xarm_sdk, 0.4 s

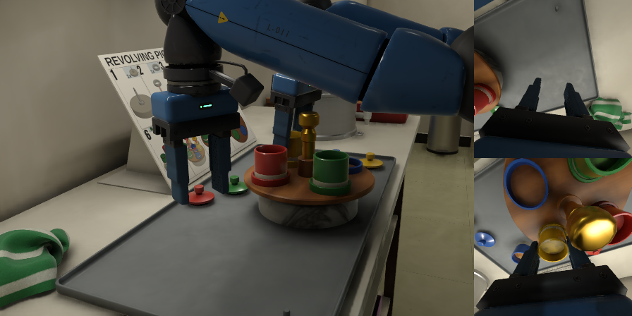R 514 -50 111, 15 -4 -99, 22 97 0, 54. L 536 240 122, 0 0 -100, 52 86 0, 47. Base. Camera 272 687 324, 41 -86 -30, -91 -42 -3
right.set_servo_cartesian([514.1, -50.4, 111.0, -179.7, 8.6, 167.1])
right.set_gripper_position(486)
left.set_servo_cartesian([536.5, 240.4, 122.3, -179.7, 0.0, 148.8])
left.set_gripper_position(422)
base.move(0.0, 0.0, 0.0)

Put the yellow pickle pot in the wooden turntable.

right.set_servo_cartesian([514.3, -50.3, 110.7, -179.5, 8.2, 167.1])
right.set_gripper_position(594)
left.set_servo_cartesian([536.7, 240.4, 123.0, -179.8, 0.0, 148.8])
left.set_gripper_position(278)
base.move(0.2, 0.0, 0.0)
